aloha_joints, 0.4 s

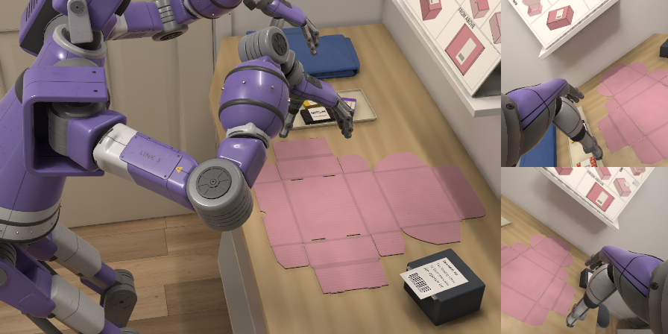R joints 109 50 -59 119 -116 98 -120, 507 -165 1101, 0 0 -100, 100 0 0, 96, tips 15 -12 123, 21 106 124, 4 106 125, -13 107 122. L joints 82 43 -30 112 49 -102 37, 543 213 1055, -1 -2 -100, -100 4 1, 96, tips 15 12 123, 21 -106 124, 4 -106 125, -12 -107 122. Torso joints 425. Base. Camera 143 -1427 2023, 15 78 -61, 98 -18 0
[1.426, 0.744, -0.522, 1.961, 0.858, -1.773, 0.650, 1.00, 0.015, 0.012, 0.123, 0.021, -0.106, 0.124, 0.004, -0.106, 0.125, -0.012, -0.107, 0.122, 1.896, 0.870, -1.023, 2.085, -2.033, 1.715, -2.098, 1.00, 0.015, -0.012, 0.123, 0.021, 0.106, 0.124, 0.004, 0.106, 0.125, -0.013, 0.107, 0.122, 0.425, 0.000, 0.000, 0.000]

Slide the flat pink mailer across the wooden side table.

[1.233, 0.528, -0.413, 1.618, 0.632, -1.572, 0.290, 1.00, 0.015, 0.012, 0.123, 0.021, -0.106, 0.124, 0.004, -0.106, 0.125, -0.012, -0.107, 0.122, 1.897, 0.871, -1.022, 2.085, -2.032, 1.716, -2.098, 1.00, 0.015, -0.012, 0.123, 0.021, 0.106, 0.124, 0.004, 0.106, 0.125, -0.013, 0.107, 0.122, 0.424, 0.000, 0.000, 0.000]
